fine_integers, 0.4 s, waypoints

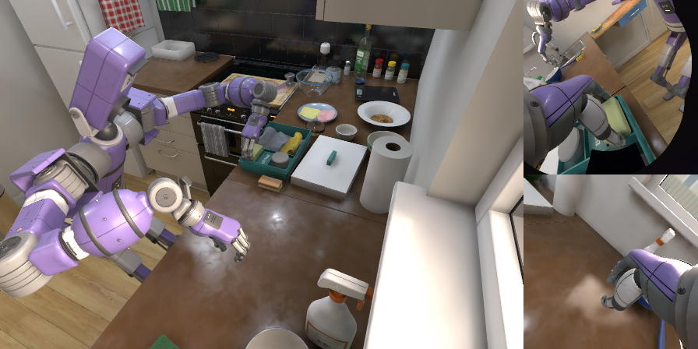R 587 -211 133, 9 1 -100, 99 9 9, 28, tips 15 25 124, 21 69 125, 4 69 125, -13 69 121. L 476 268 74, 0 -2 -100, 17 98 -2, 82, tips 15 2 125, 20 -96 127, 4 -94 125, -13 -95 122. Base. Camera 812 -594 754, -25 71 -66, 96 29 -5
58726,-21062,13309,20776,22710,1016,2830,1508,2529,12389,2067,6853,12498,367,6866,12508,-1271,6869,12118,47598,26776,7402,-2704,-31294,365,8232,1503,187,12454,2044,-9645,12699,405,-9447,12540,-1263,-9453,12163,0,0,0

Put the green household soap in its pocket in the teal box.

58721,-21065,13311,20777,22709,1016,2860,1511,2454,12392,2110,6902,12486,356,6916,12512,-1269,6874,12115,47595,26782,7644,-2703,-31297,361,8493,1490,410,12491,2079,-10103,12595,403,-9909,12540,-1261,-9918,12157,-12,-17,-1
